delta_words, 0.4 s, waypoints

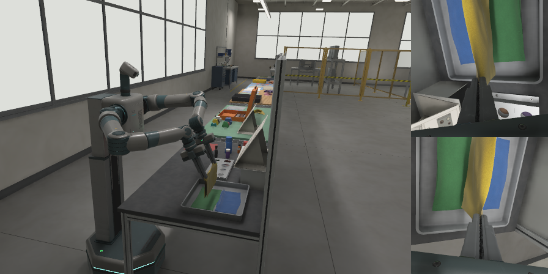R 15 648 1417, 44 89 -12, 86 -45 -23, 2. L 69 646 1627, 44 89 -11, -86 45 22, 2. Base. Camera 832, 1 29 96, 100 -3 0

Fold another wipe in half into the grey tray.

R right 87 down 18 near 41 tipnear 2 tipright 6 open 2 L right 90 down 18 near 40 tipnear 2 tipright 6 close 1 B500500500
